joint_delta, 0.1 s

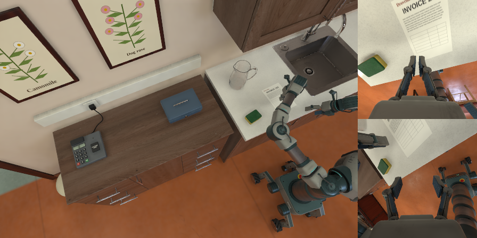R joints 149 18 -126 117 -63 37 -69, 441 25 153, 32 34 -88, -40 -80 -45, 73. L joints 106 24 -90 75 -84 94 -143, 594 117 108, 6 -2 -100, -25 -97 0, 7. Torso joints 303. Base. Camera 132 919 1373, 39 -8 -92, -30 -95 -5

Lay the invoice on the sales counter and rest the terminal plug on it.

R504469465589243405829496 L481428489395479474490493 B500500500
